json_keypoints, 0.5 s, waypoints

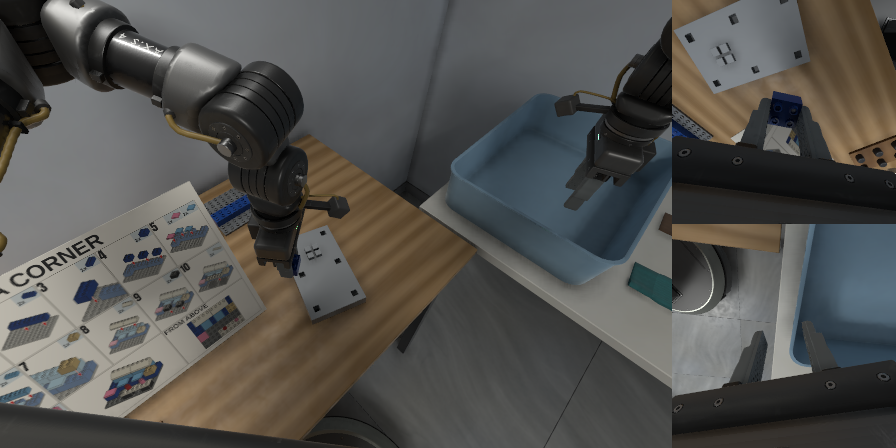R 549 -359 241, 0 0 -100, 93 -36 0, 42. L 405 118 171, 0 0 -100, -100 3 0, 31. Base. Head 6 52. Camera 125 7 645, 61 6 -79, 10 -99 0
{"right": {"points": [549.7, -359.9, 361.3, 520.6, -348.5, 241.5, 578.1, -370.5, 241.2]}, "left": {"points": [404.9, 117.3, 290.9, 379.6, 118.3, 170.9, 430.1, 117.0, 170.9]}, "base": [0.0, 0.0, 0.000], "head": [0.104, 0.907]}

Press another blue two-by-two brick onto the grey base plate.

{"right": {"points": [549.9, -359.7, 361.3, 520.7, -348.4, 241.4, 578.2, -370.3, 241.2]}, "left": {"points": [478.5, 172.5, 266.1, 471.5, 165.7, 146.1, 485.9, 180.1, 146.2]}}
